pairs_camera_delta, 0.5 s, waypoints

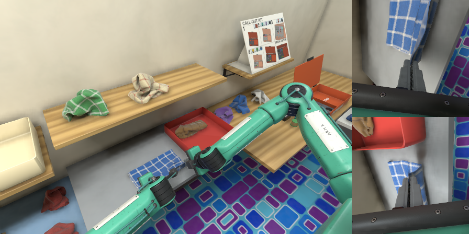R 51 201 881, -39 24 89, 44 90 -5, 2. L -127 283 779, -39 26 88, 45 89 -7, 2. Base. Camera 1605, -1 -79 -61

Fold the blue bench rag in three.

R: position x=-26 y=-34 z=+16 rotation rx=-10.3 ry=+4.5 rz=-5.7 grip=-2 | L: position x=-25 y=-35 z=+16 rotation rx=-9.8 ry=+4.8 rz=-5.9 grip=+3
